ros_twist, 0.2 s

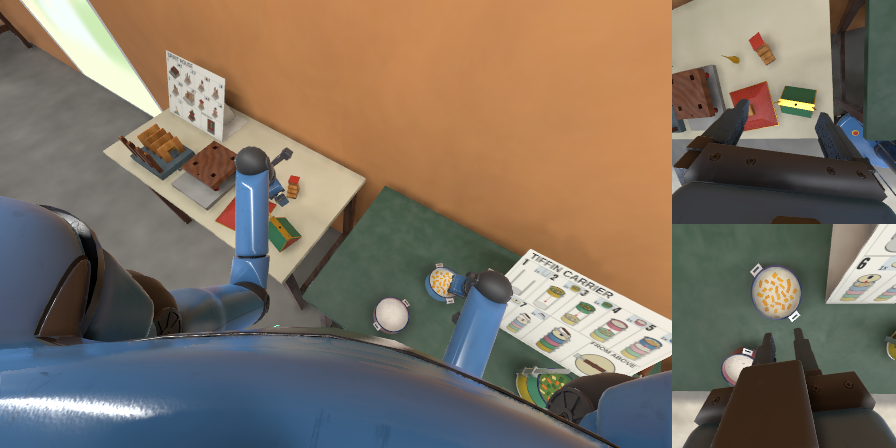R 370 -306 179, 23 -7 -97, -23 -97 1, 29. L 547 301 293, 35 7 -94, -64 -72 -29, 94. Base. Camera 95 13 965, 48 10 -87, 20 -98 0

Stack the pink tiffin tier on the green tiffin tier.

right_twist: {linear: {x: -0.109, y: 0.225, z: -0.105}, angular: {x: 0.05, y: -0.12, z: 0.51}}
right_gripper: {position: 0.029}
left_twist: {linear: {x: 0.000, y: 0.000, z: 0.000}, angular: {x: 0.00, y: 0.00, z: 0.00}}
left_gripper: {position: 0.094}
cmd_vel: {linear: {x: 0.000, y: 0.000}, angular: {z: 0.00}}
